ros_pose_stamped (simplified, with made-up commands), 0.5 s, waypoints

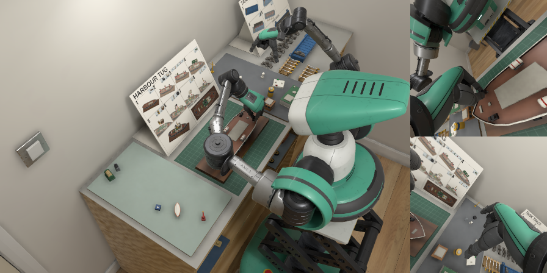R 468 -346 256, 1 1 -100, 100 -1 1, 72, tips 15 -12 123, 15 106 124, 6 44 74, -9 40 66, -21 39 60. L 392 -162 91, -3 -27 -96, 100 3 -5, 0, tips 15 -39 125, 16 -53 126, 6 -45 63, -10 -43 56, -22 -41 51. Base. Camera 26 771 1155, 35 -53 -77, -84 -55 0
right_pose: {position: {x: 0.4681, y: -0.3456, z: 0.2560}, orientation: {x: -0.709, y: -0.705, z: -0.009, w: 0.000}}
right_gripper: {position: 0.0720}
right_thumb: {thumb_x: 0.0151, thumb_y: -0.0123, thumb_z: 0.1230}
right_index: {index_x: 0.0151, index_y: 0.1055, index_z: 0.1236}
right_middle: {middle_x: 0.0063, middle_y: 0.0439, middle_z: 0.0743}
right_ring: {ring_x: -0.0095, ring_y: 0.0404, ring_z: 0.0664}
right_little: {little_x: -0.0212, little_y: 0.0393, little_z: 0.0596}
left_pose: {position: {x: 0.3922, y: -0.1618, z: 0.0908}, orientation: {x: 0.686, y: 0.715, z: -0.109, w: 0.080}}
left_gripper: {position: 0.0000}
left_thumb: {thumb_x: 0.0151, thumb_y: -0.0386, thumb_z: 0.1248}
left_index: {index_x: 0.0163, index_y: -0.0531, index_z: 0.1260}
left_middle: {middle_x: 0.0064, middle_y: -0.0453, middle_z: 0.0627}
left_ring: {ring_x: -0.0099, ring_y: -0.0433, ring_z: 0.0560}
left_little: {little_x: -0.0222, little_y: -0.0414, little_z: 0.0512}
base: {forward: 0.0000, left: 0.0000, turn_left: 0.000}

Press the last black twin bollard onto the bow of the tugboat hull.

right_pose: {position: {x: 0.4682, y: -0.3456, z: 0.2559}, orientation: {x: -0.709, y: -0.705, z: -0.009, w: 0.000}}
right_gripper: {position: 0.0717}
right_thumb: {thumb_x: 0.0149, thumb_y: -0.0120, thumb_z: 0.1231}
right_index: {index_x: 0.0154, index_y: 0.1057, index_z: 0.1242}
right_middle: {middle_x: 0.0063, middle_y: 0.0437, middle_z: 0.0748}
right_ring: {ring_x: -0.0096, ring_y: 0.0400, ring_z: 0.0668}
right_little: {little_x: -0.0209, little_y: 0.0389, little_z: 0.0598}
left_pose: {position: {x: 0.3927, y: -0.1619, z: 0.0904}, orientation: {x: 0.686, y: 0.715, z: -0.110, w: 0.081}}
left_thumb: {thumb_x: 0.0171, thumb_y: -0.0454, thumb_z: 0.1228}
left_index: {index_x: 0.0174, index_y: -0.0464, index_z: 0.1237}
left_middle: {middle_x: 0.0064, middle_y: -0.0440, middle_z: 0.0657}
left_ring: {ring_x: -0.0099, ring_y: -0.0422, ring_z: 0.0576}
left_little: {little_x: -0.0212, little_y: -0.0414, little_z: 0.0524}
